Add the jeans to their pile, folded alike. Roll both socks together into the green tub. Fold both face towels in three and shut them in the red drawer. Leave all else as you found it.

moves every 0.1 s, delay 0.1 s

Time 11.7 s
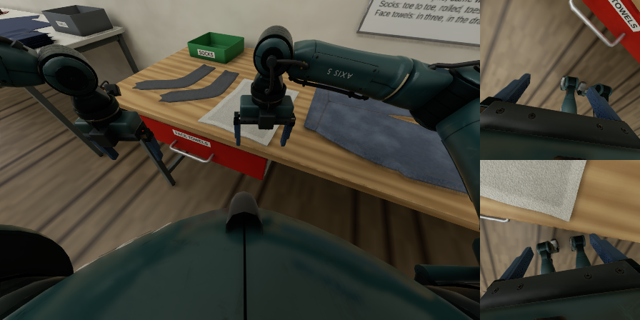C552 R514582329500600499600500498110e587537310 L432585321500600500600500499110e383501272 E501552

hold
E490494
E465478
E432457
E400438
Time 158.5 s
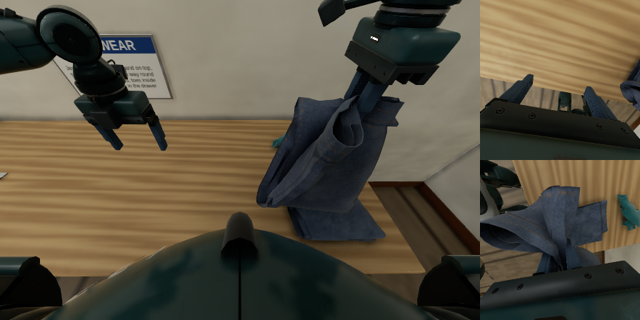C548 R548543314500600500501500600019e612512285 L441569325500600500600500499100e379518280 E500548

B501471500
B501473500
B501475500
B500477499
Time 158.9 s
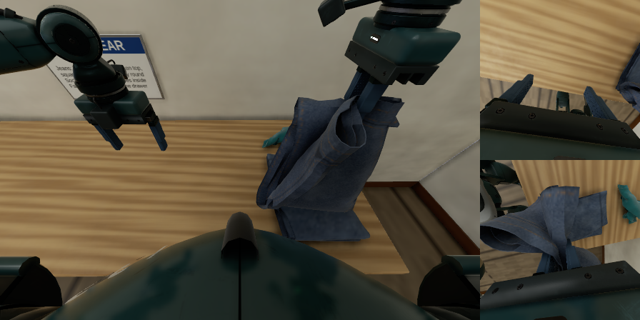C548 R548543314500600500501500600019e612512285 L440569325500600500600500499100e379518280 E500548

B500479499
B500482500
B501485500
B501487500
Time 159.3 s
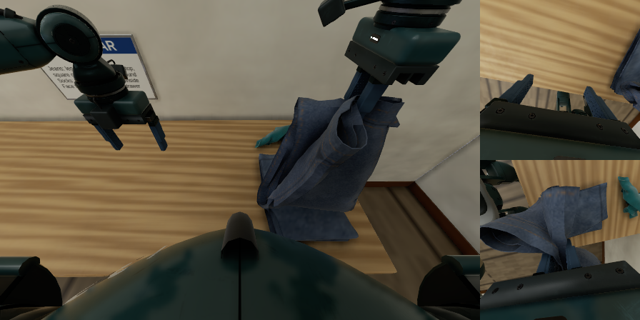C548 R548543314500600500501500600019e612512285 L440569325500600500600500499100e380518280 E500548

B500489500
B500491500
B500494500
hold
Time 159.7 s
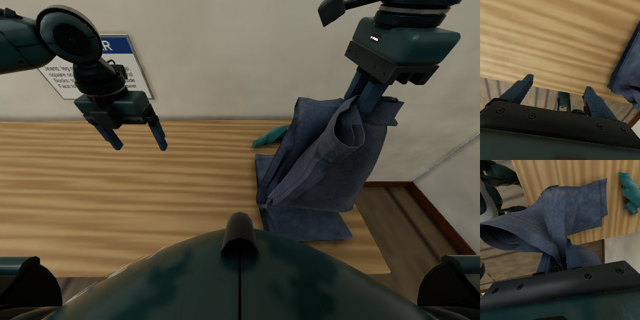C548 R548543314500600500501500600019e613512285 L440569325500600500600500499100e380519280 E500548

hold
hold
hold
hold
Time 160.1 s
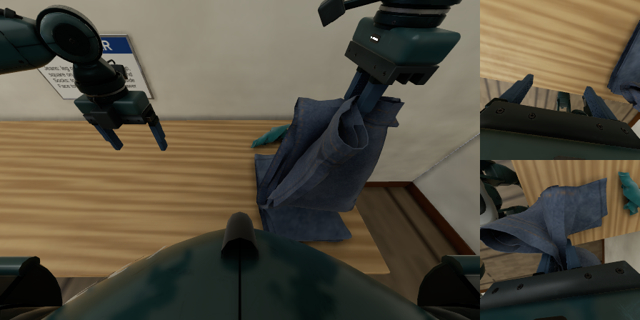C548 R548543314500600500501500600019e614512285 L441569325500600500600500499100e381518280 E500548

hold
hold
hold
E497501
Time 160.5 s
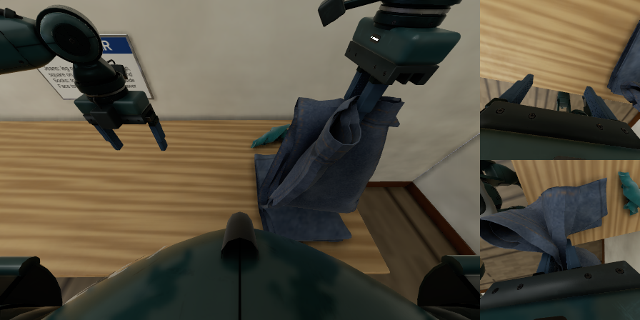C548 R548543314500600500501500600019e614512285 L441569325500600500600500499100e381519280 E500548

E479504
E452510
E429514
E425515
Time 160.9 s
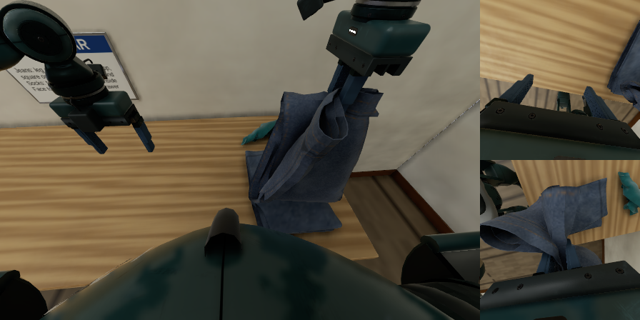C549 R539543319500600500490500599019e607512298 L431569318500600500599500511100e376518267 E494549

E444511
hold
hold
hold
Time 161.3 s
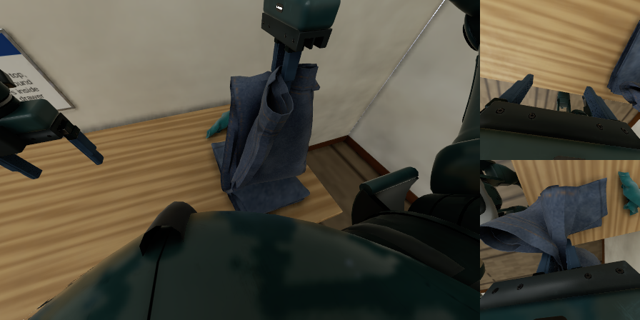C552 R518542326500600500467500595019e590511321 L413568300500600500594500533100e372517238 E480552

hold
hold
hold
hold
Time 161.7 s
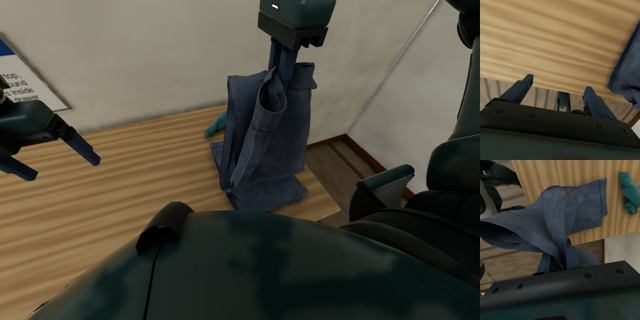C552 R518542326500600500467500594019e589511321 L413568300500600500594500534100e372517237 E480552

hold
hold
hold
hold
hold
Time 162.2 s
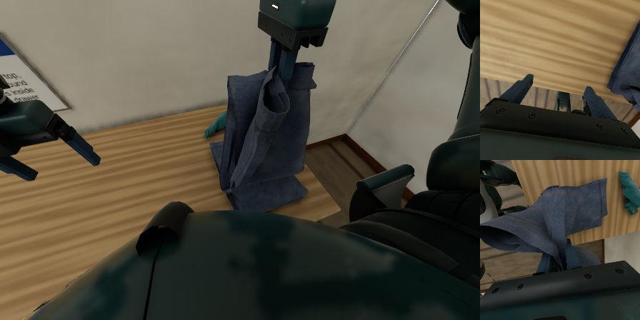C552 R518542326500600500467500594019e589511321 L413568300500600500594500534100e372517237 E480552

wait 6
R504503492500498500500
R507508484500497500500
R509510480500496500500
R509510479499496500500
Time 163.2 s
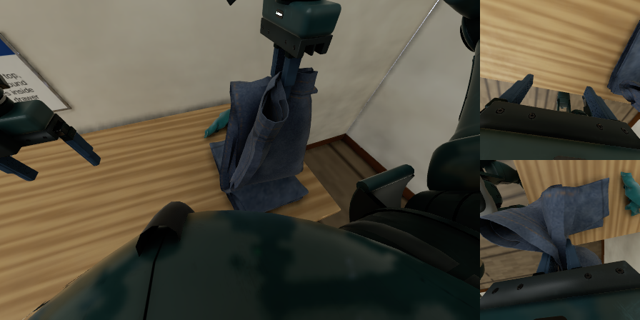C552 R520545322500600500464500593019e592513320 L413568300500600500594500534100e372517237 E480552

R509510480499496500500
R509510482499496500500
R505511489
R501513497
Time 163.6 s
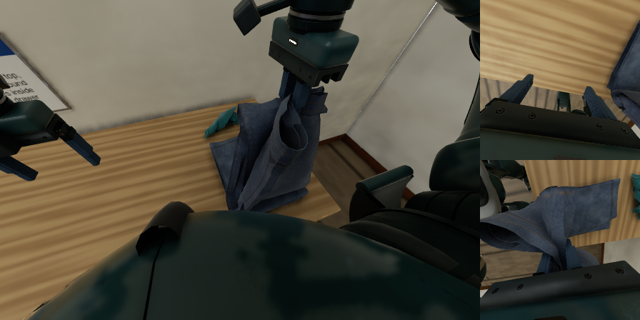C552 R523550314500600500459500591019e596516319 L413568300500600500594500534100e372517237 E480552

R499514503
R498514505
R496512511
R493510517e495502504
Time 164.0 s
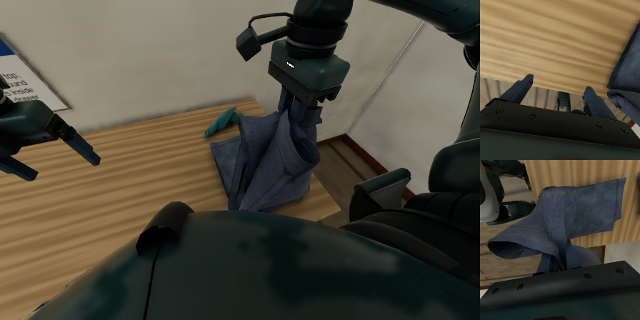C552 R523556315500600499459500591019e597518319 L413568300500600500594500534100e372517237 E480552

R492509521e494500504
R492508522
R492509522
R492510522
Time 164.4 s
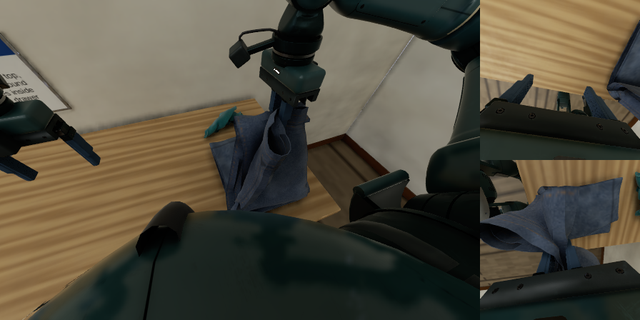C552 R520561325500600499459501591019e594520322 L413568300500600500594500534100e372517237 E480552

R492512521500500499500
R492514520499500499500
R493515520498500499500
R493515521498500499500
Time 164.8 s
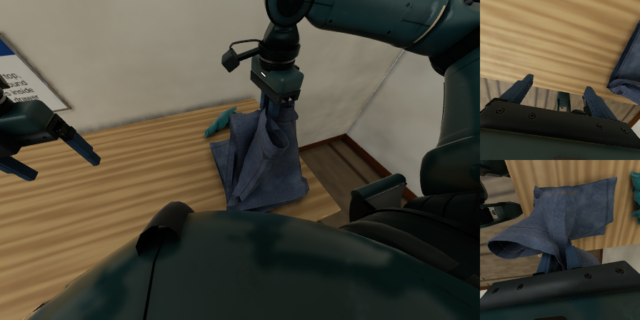C552 R516567334501600498459502591019e590523325 L413568300500600500594500534100e372517237 E480552

R493515520498501499500
R492516520498501499500
R492516520498500499500
R493515519499500499500
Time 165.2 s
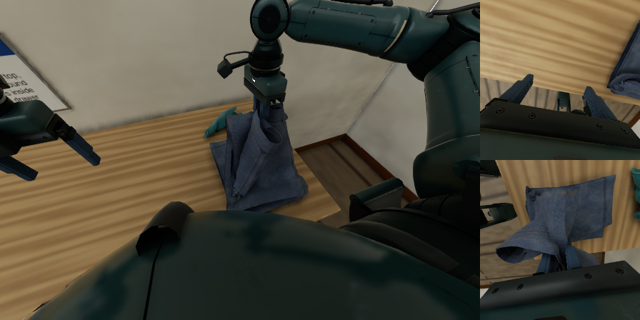C552 R513574341502600495460506592019e586525328 L413568300500600500594500534100e372517237 E480552

R496508512
R498501504500500500500
R500498500
hold
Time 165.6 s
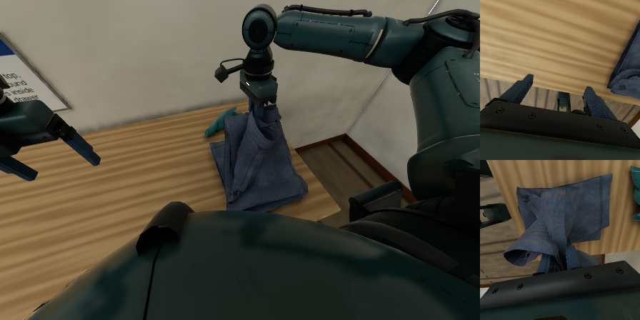C552 R511578347503600494460507592019e583527329 L413568300500600500594500534100e372517237 E480552

hold
hold
hold
R499497499
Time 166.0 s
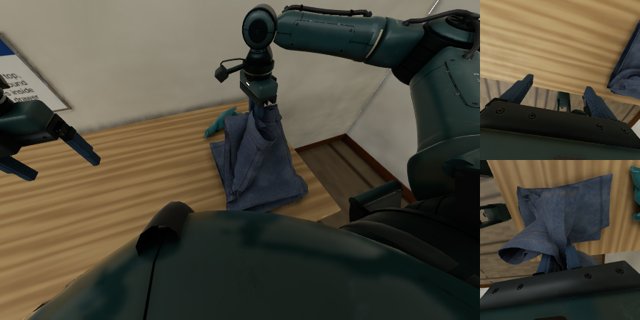C552 R511578347503600494460507592019e583527329 L413568300500600500594500534100e372517237 E480552

hold
R500498500
hold
hold
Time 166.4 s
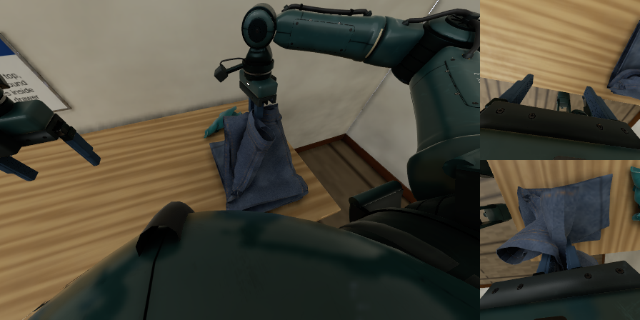C552 R511578347503600494460507592019e583527329 L413568300500600500594500534100e372517237 E480552

hold
hold
hold
hold
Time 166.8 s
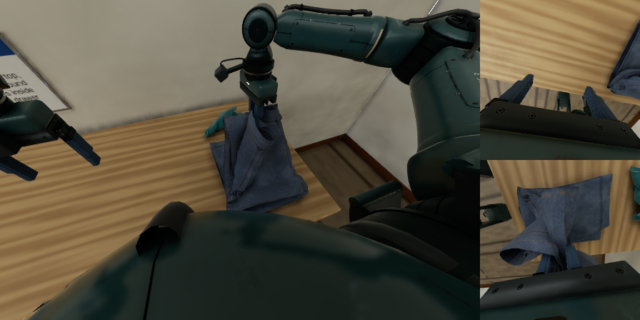C552 R511578347503600494461507592019e583527329 L413568300500600500594500534100e372517237 E480552

hold
hold
hold
hold
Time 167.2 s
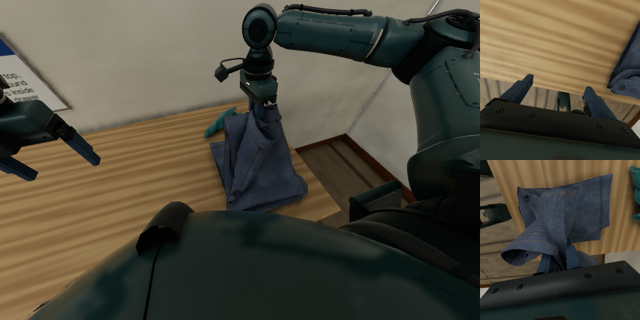C552 R511578347503600494461507592019e583527329 L413568300500600500594500534100e372517237 E480552

hold
hold
hold
hold
hold
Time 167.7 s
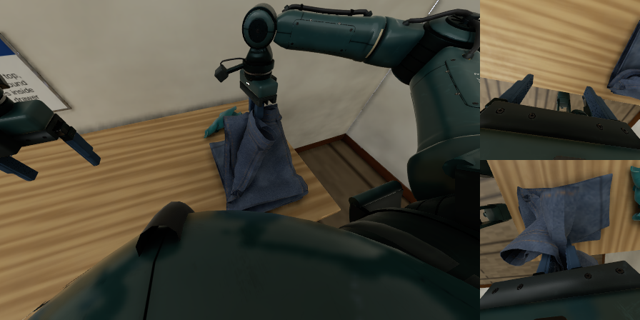C552 R511578347503600494461507592019e583527329 L413568300500600500594500534100e372517237 E480552

hold
R496509508499500499500e493501503
R493520517497500499500e487506506
R492526521497500499500e485511507
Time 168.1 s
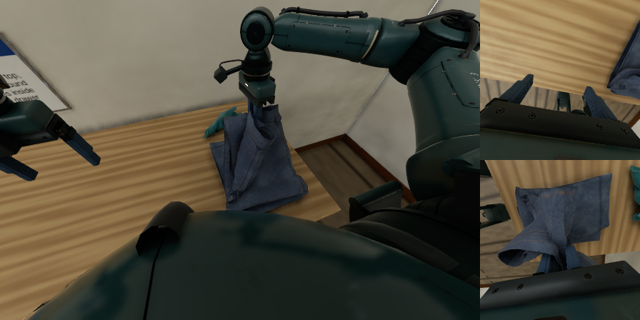C552 R510581349503600493461508592019e581527330 L413568300500600500594500534100e372517237 E480552

R493525521498501499500e483510507
R493525520498501498500e481511507
R492525520497500499500e481510506
R492525520497500499500
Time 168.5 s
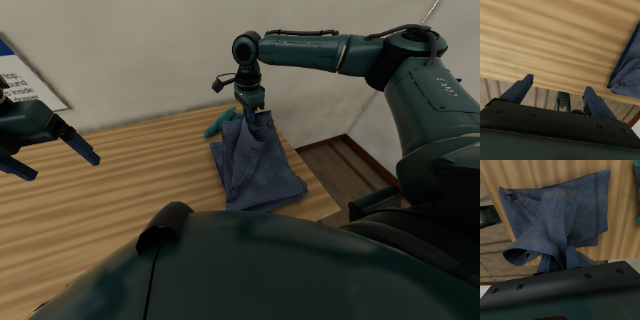C552 R507592358505599489462513592019e574532333 L413568300500600500594500534100e372517237 E480552

R493525520497501499500
R493524518498501499500
R494524515498501499500
R495524514497500499500
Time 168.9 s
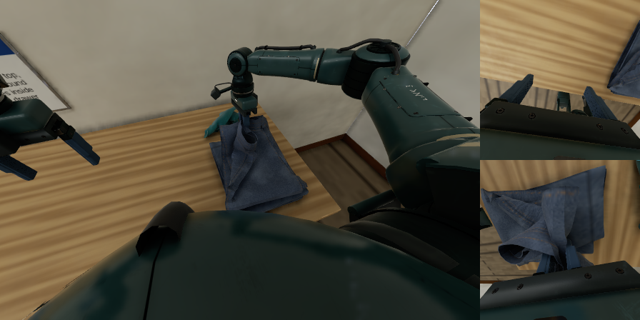C552 R504603366506599484463517591019e565537335 L413568300500600500594500534100e372517237 E480552

R495525514497500499500
R495525514497501499500
R495525514497501498500
R495524512497501499500
